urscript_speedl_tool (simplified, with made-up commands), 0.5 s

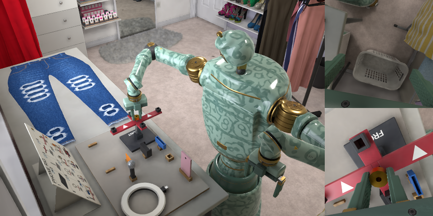R -155 972 1180, 0 100 1, 94 0 35, 27. L 328 858 665, 0 100 0, 66 0 -75, 110. Base. Camera 1144, -1 61 79, 100 2 0

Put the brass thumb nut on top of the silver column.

right: speedl(in_tool([0.001, -0.002, 0.011, 0.01, 0.00, 1.00]), a=5)
right: rq_move(200)
left: speedl(in_tool([0.000, 0.000, 0.000, 0.00, 0.00, 0.00]), a=5)
left: rq_move(0)
set_base([0.000, 0.000, 0.000])
